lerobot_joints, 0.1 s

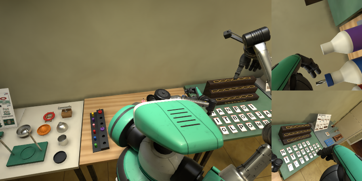R joints 137 17 -78 63 -94 106 -129, 497 -58 606, 0 0 -100, 100 -9 0, 96, tips 15 -12 123, 21 106 124, 4 106 125, -13 107 122, -28 104 102. L joints 86 9 -97 55 17 -111 36, 617 231 206, -26 90 -35, -94 -32 -10, 39, tips 15 -18 125, 24 -73 126, 6 -71 125, -10 -42 59, -22 -40 53. Torso joints 281. Base. Camera -283 -176 1049, 52 54 -66, 71 -70 0
{"right_j1.pos": 136.7, "right_j2.pos": 16.6, "right_j3.pos": -78.4, "right_j4.pos": 63.4, "right_j5.pos": -93.7, "right_j6.pos": 106.0, "right_j7.pos": -129.5, "right_grip.pos": 100, "right_thumb_x.pos": 14.9, "right_thumb_y.pos": -12.0, "right_thumb_z.pos": 123.1, "right_index_x.pos": 21.1, "right_index_y.pos": 105.6, "right_index_z.pos": 124.2, "right_middle_x.pos": 3.9, "right_middle_y.pos": 106.3, "right_middle_z.pos": 125.3, "right_ring_x.pos": -12.5, "right_ring_y.pos": 106.7, "right_ring_z.pos": 121.6, "right_little_x.pos": -28.1, "right_little_y.pos": 104.4, "right_little_z.pos": 102.2, "left_j1.pos": 85.7, "left_j2.pos": 9.1, "left_j3.pos": -97.2, "left_j4.pos": 54.5, "left_j5.pos": 16.5, "left_j6.pos": -110.5, "left_j7.pos": 36.0, "left_grip.pos": 41, "left_thumb_x.pos": 15.1, "left_thumb_y.pos": -18.1, "left_thumb_z.pos": 124.6, "left_index_x.pos": 23.6, "left_index_y.pos": -72.9, "left_index_z.pos": 125.7, "left_middle_x.pos": 6.1, "left_middle_y.pos": -71.3, "left_middle_z.pos": 125.1, "left_ring_x.pos": -10.3, "left_ring_y.pos": -41.5, "left_ring_z.pos": 58.6, "left_little_x.pos": -21.7, "left_little_y.pos": -40.2, "left_little_z.pos": 53.3, "t1.pos": 280.7, "forward.pos": 0.0, "left.pos": 0.0, "turn_left.pos": 0.0}

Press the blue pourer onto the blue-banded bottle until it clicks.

{"right_j1.pos": 136.7, "right_j2.pos": 16.5, "right_j3.pos": -78.4, "right_j4.pos": 63.3, "right_j5.pos": -93.7, "right_j6.pos": 106.1, "right_j7.pos": -129.5, "right_grip.pos": 100, "right_thumb_x.pos": 14.9, "right_thumb_y.pos": -12.0, "right_thumb_z.pos": 123.1, "right_index_x.pos": 21.1, "right_index_y.pos": 105.6, "right_index_z.pos": 124.2, "right_middle_x.pos": 3.9, "right_middle_y.pos": 106.3, "right_middle_z.pos": 125.3, "right_ring_x.pos": -12.6, "right_ring_y.pos": 106.7, "right_ring_z.pos": 121.6, "right_little_x.pos": -28.2, "right_little_y.pos": 104.3, "right_little_z.pos": 102.2, "left_j1.pos": 88.3, "left_j2.pos": 15.6, "left_j3.pos": -94.1, "left_j4.pos": 64.6, "left_j5.pos": 21.8, "left_j6.pos": -109.4, "left_j7.pos": 38.3, "left_grip.pos": 47, "left_thumb_x.pos": 15.1, "left_thumb_y.pos": -16.4, "left_thumb_z.pos": 124.5, "left_index_x.pos": 23.4, "left_index_y.pos": -76.7, "left_index_z.pos": 125.4, "left_middle_x.pos": 6.1, "left_middle_y.pos": -76.5, "left_middle_z.pos": 125.1, "left_ring_x.pos": -10.4, "left_ring_y.pos": -40.5, "left_ring_z.pos": 63.6, "left_little_x.pos": -21.8, "left_little_y.pos": -40.2, "left_little_z.pos": 55.6, "t1.pos": 280.3, "forward.pos": 0.0, "left.pos": 0.0, "turn_left.pos": 0.0}
